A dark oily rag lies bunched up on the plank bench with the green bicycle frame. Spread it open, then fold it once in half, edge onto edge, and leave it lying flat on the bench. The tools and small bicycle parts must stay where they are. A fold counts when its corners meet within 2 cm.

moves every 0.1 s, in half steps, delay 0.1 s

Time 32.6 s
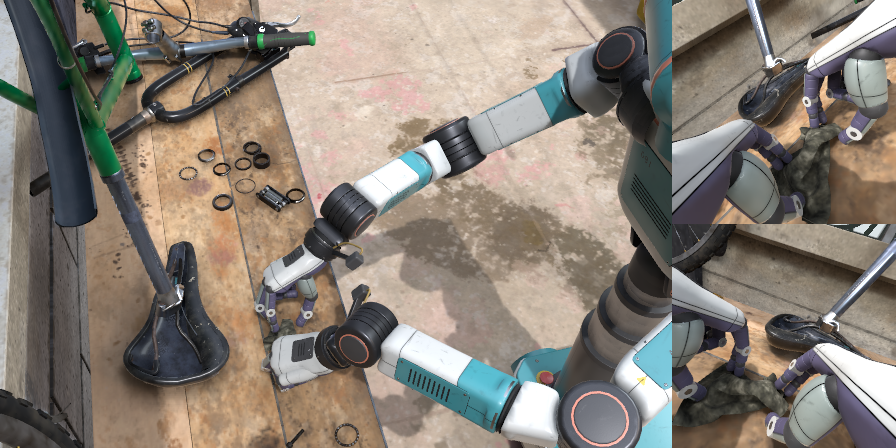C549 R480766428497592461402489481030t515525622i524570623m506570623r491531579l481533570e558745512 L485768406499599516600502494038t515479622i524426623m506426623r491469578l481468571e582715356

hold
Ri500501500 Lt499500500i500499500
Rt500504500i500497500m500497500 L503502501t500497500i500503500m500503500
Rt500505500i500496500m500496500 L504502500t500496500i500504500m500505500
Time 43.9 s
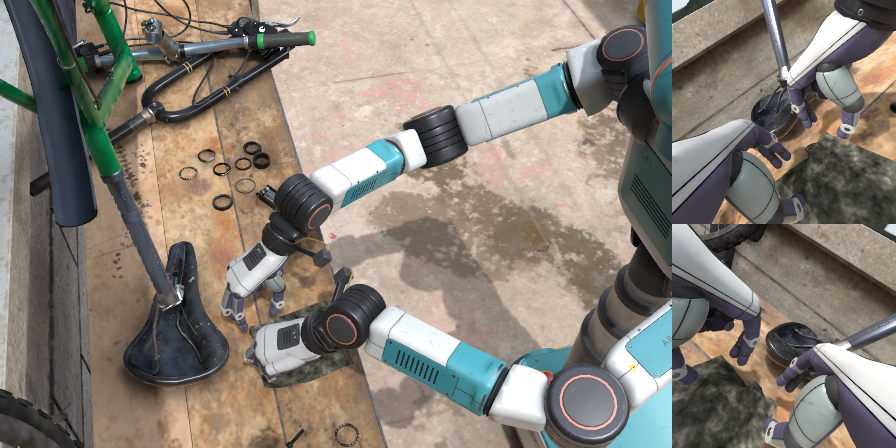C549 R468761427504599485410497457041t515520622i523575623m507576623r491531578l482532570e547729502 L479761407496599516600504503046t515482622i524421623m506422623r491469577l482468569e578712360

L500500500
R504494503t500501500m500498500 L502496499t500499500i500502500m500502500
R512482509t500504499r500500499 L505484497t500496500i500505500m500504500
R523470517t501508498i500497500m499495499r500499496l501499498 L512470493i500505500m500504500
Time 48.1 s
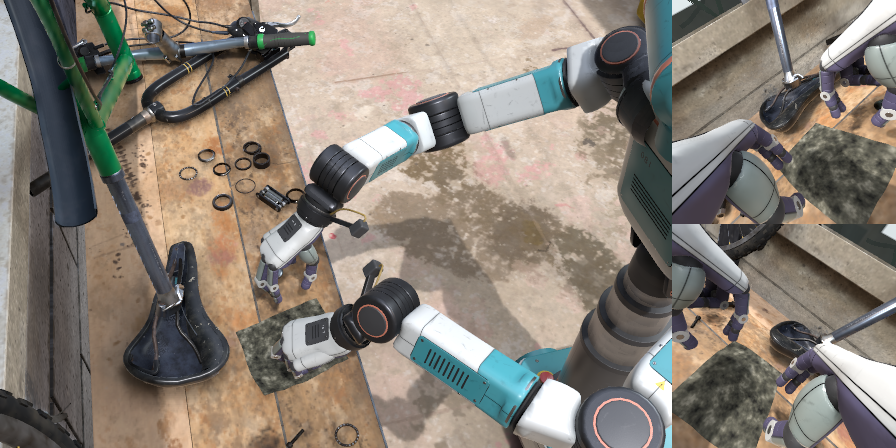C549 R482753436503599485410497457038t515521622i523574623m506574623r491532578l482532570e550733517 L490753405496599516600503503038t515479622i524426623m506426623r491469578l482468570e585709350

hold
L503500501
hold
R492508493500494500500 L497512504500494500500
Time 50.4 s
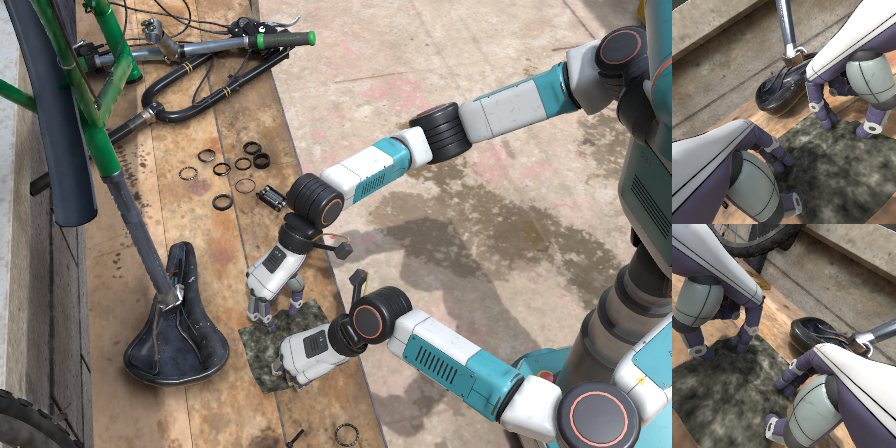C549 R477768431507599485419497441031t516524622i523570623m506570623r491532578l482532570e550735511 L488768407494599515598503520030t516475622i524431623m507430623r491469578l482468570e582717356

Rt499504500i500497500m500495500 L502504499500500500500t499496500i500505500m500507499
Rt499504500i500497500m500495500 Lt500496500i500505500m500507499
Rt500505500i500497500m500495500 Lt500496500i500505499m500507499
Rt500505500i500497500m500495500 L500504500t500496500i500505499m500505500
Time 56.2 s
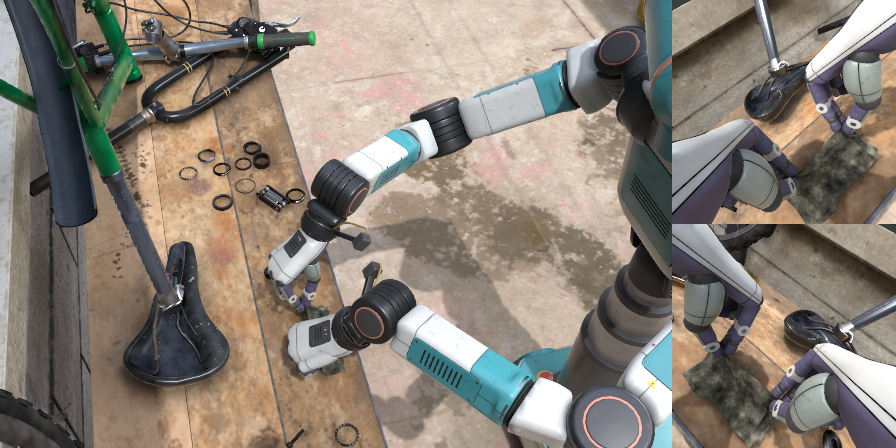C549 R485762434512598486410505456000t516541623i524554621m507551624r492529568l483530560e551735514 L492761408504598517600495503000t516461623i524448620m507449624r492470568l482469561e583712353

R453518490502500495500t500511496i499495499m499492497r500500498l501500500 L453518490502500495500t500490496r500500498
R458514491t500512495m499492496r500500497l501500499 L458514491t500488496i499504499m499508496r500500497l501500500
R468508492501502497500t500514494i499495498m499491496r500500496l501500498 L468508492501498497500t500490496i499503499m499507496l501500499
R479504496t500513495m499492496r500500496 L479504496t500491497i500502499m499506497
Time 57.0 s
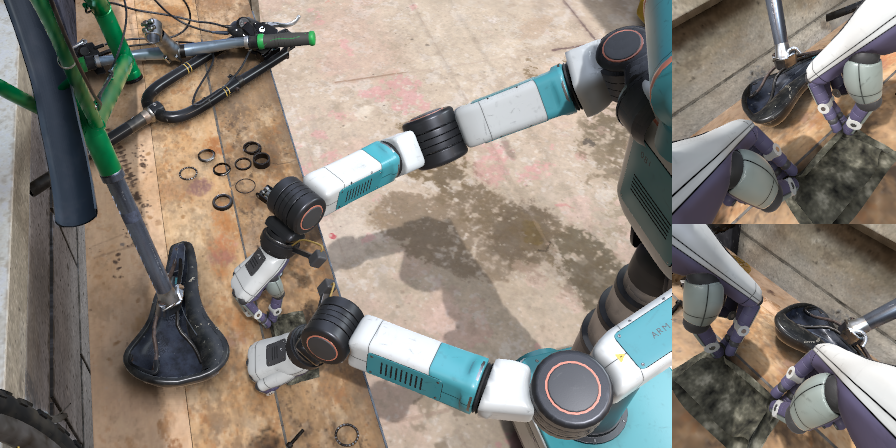C549 R472767430517598487410510457000t516541623i524553621m507551624r492529565l483530558e547729501 L478767405509598519599490503000t516461623i524448620m507449624r492471567l483470560e575713365

Rr499500501l501500503 L502498499
Rr500500501l500500502 Li499502499l500499502
R500498500t499505497i499500500m499498498r500500502l500500502 Lt500495497i500499500m500502498r499500501
R498496501t499493499i500510502m500510499r500500504l500501506 L500496500t499506499i500489502m500490500r499500503l500499505
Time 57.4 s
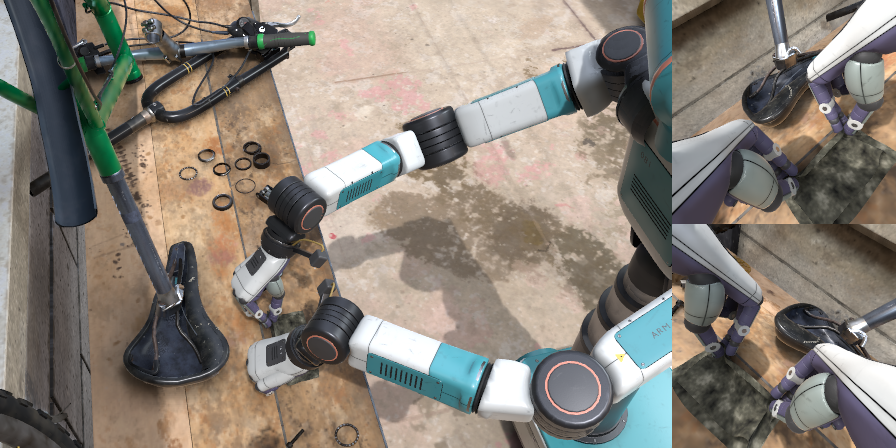C549 R472767431517598487410510457000t516541623i524553621m507551624r492529568l483531560e547729502 L478767405509598519599490503000t516461623i524448620m507449624r492470568l483470561e575713365

R497496499t499482499i500517502m500519499r500501507l500501505 L497496499t499516499i501484502m500481499l500499505
R497496499t499480500i501521502m499518500r500502507l500500506 L497496499t499518500i500483502m499478499r500499503l500499505
R499496498i500514501m499515499r499502506l500500505 L498496501i499487501r500499503l500498504
R500496500i500508500l500501505 L500494500r500499503l500499502
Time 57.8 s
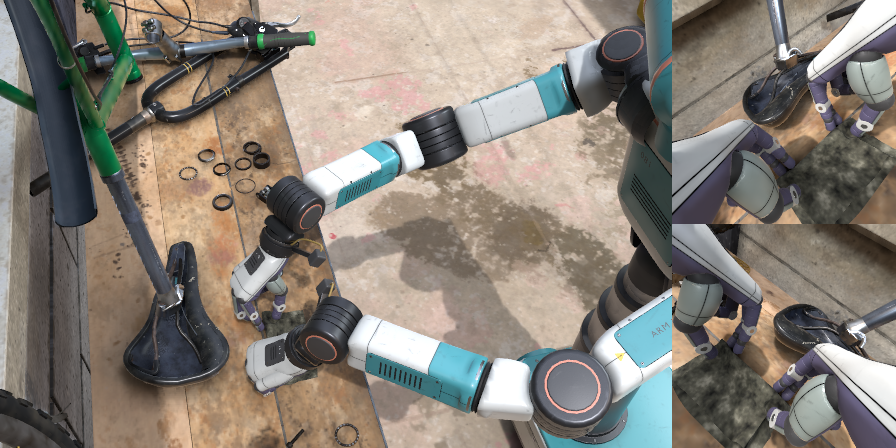C549 R471767430517598487410510457025t515528622i524568624m507567624r492530575l482531566e546729501 L478767405509598519599490503024t515473622i525433623m507433624r491470572l482469566e575712365

R500496500i499501499 L500494500r500499503l500499502
R498494501 L497496499r500499503
R501482502 L500484500
R504466503499500503500 L504464500499500503500l501500503
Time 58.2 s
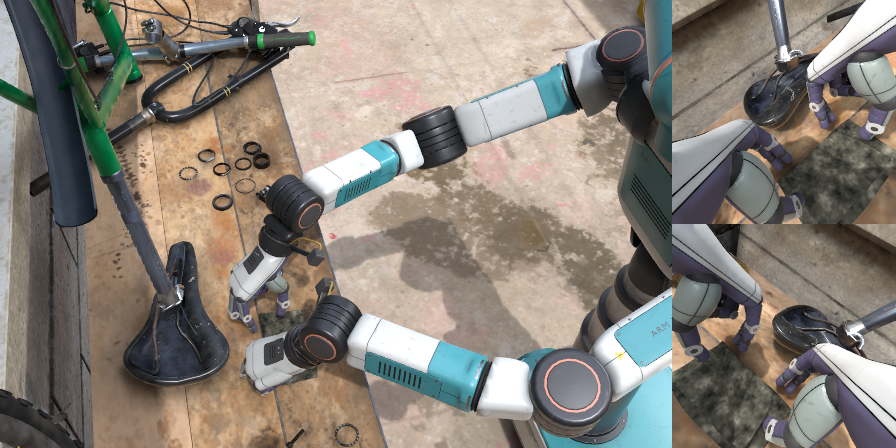C549 R471766430517598487410510457039t515521622i524574623m506574623r491532579l482532570e546728501 L477766405509598519599490503038t515479622i523426623m506426623r492469576l481467568e574712366

R514444508499500507500 L517442497498500508500
R528428517499500510500 L532430496499500510500
R541428525497500511500e504498557 L548428496499502510500
R550436532497498511500 L559434495498502508500
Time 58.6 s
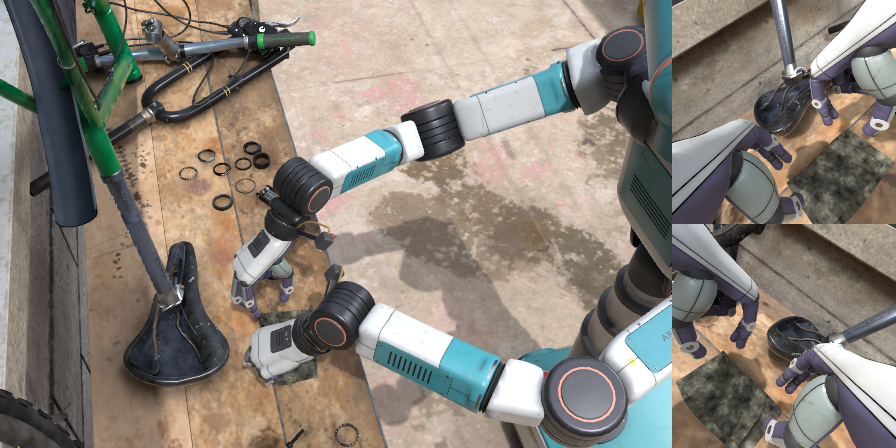C549 R474755432512598487410505457039t515521622i524574623m506574623r491532579l482532570e546727506 L481755404504598518600495504038t515479622i523426623m506426623r492468578l482468570e577708359

R552448533498498508500 L561448494498500508500
R548460528498500505500 L556460494498500508500
R538474522500500504500 L544474494498500505500
R526482518499500503500 L530482497499500503500
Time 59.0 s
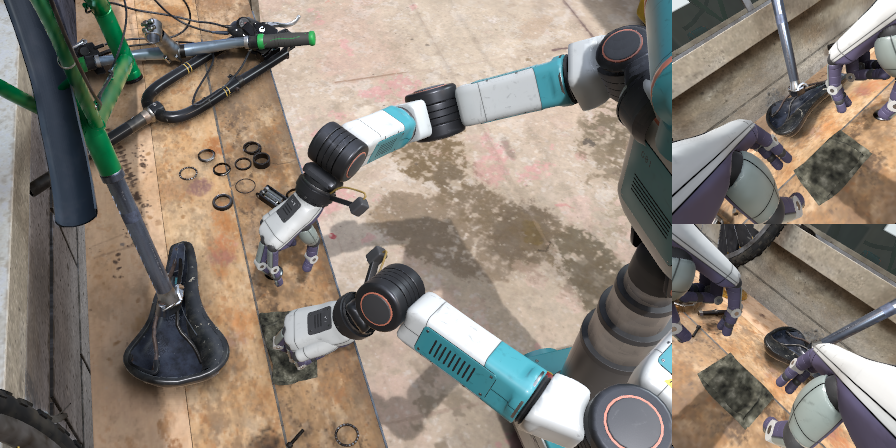C549 R484743439505599485410498457039t515521622i524574623m506574623r491532579l482532570e548728519 L493743403497599516600502503038t515479622i523426623m506426623r492468578l482468571e586704347

R515490510 L518492499
hold
hold
hold
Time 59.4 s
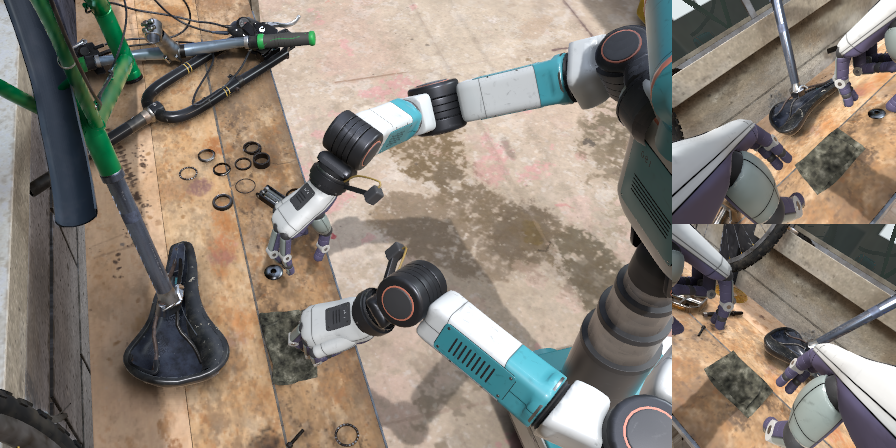C549 R488741441504599484410497457039t515521622i524574623m506574623r491532579l482532570e549729522 L497741402496599516600504503038t515479622i523426623m506426623r492468578l482468571e589703344

hold
hold
hold
hold
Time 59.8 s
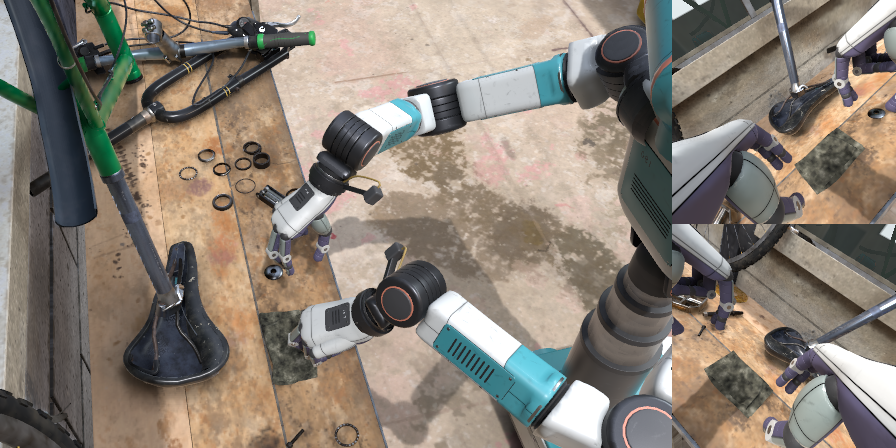C549 R488741441504599485410497457039t515521622i524574623m506574623r491532579l482532570e549729522 L497741402496599516600503503038t515479622i523426623m506426623r492468578l482468571e589703345

hold
hold
hold
hold
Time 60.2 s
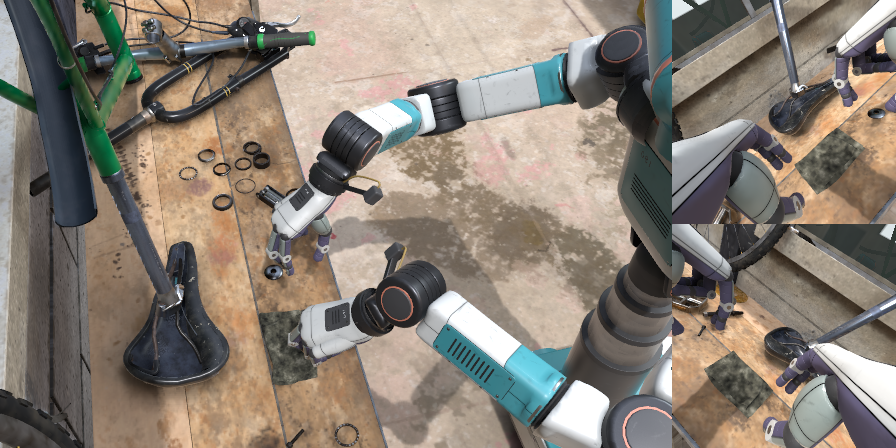C549 R488741441504599485410497457039t515521622i524574623m506574623r491532579l482532570e549729522 L497741402496599516600503503038t515479622i523426623m506426623r492468578l482468571e589703345

done
